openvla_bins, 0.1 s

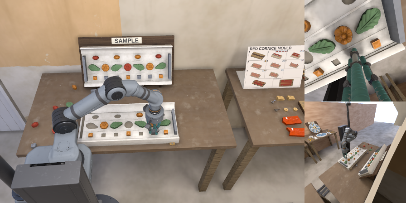R 9 174 1494, -2 65 76, 95 -23 22, 27. Base. Camera 1314, 2 -64 -76

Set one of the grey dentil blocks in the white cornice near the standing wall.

128 129 129 128 128 128 39 128 128 128
